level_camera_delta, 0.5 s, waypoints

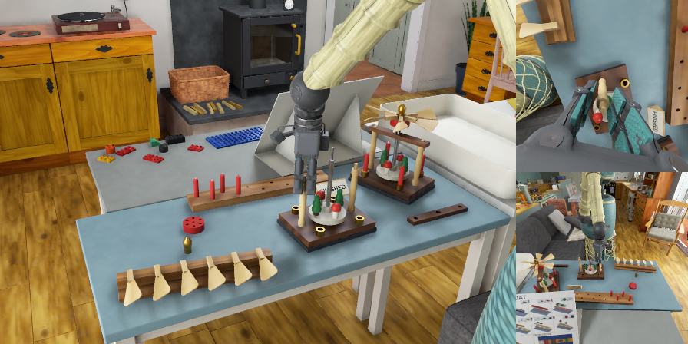R 118 558 1052, 0 100 0, 10 -1 100, 30. Base. Camera 705, 1 45 89, 100 -1 0

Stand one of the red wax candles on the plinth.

R499477502500500500499 B500500500
